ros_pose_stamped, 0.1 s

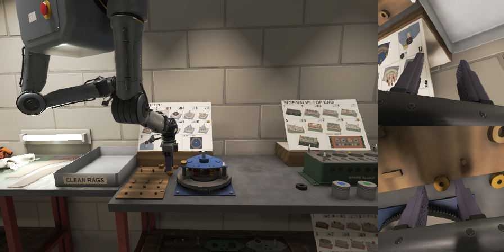R 355 -108 46, 0 0 -100, 87 49 0, 43. L 365 198 259, 32 -5 -95, 14 99 0, 52. Base. Camera -397 -722 419, 82 54 -18, 55 -84 -2
right_pose: {position: {x: 0.3554, y: -0.1082, z: 0.0463}, orientation: {x: 0.503, y: 0.864, z: -0.001, w: 0.000}}
right_gripper: {position: 0.0433}
left_pose: {position: {x: 0.3655, y: 0.1984, z: 0.2593}, orientation: {x: 0.070, y: 0.984, z: -0.013, w: 0.164}}
left_gripper: {position: 0.0525}
base: {forward: 0.0000, left: 0.0000, turn_left: 0.000}

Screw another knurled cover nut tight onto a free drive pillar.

right_pose: {position: {x: 0.3564, y: -0.1081, z: 0.0363}, orientation: {x: 0.498, y: 0.867, z: -0.001, w: 0.001}}
left_pose: {position: {x: 0.3655, y: 0.1983, z: 0.2593}, orientation: {x: 0.070, y: 0.984, z: -0.013, w: 0.164}}
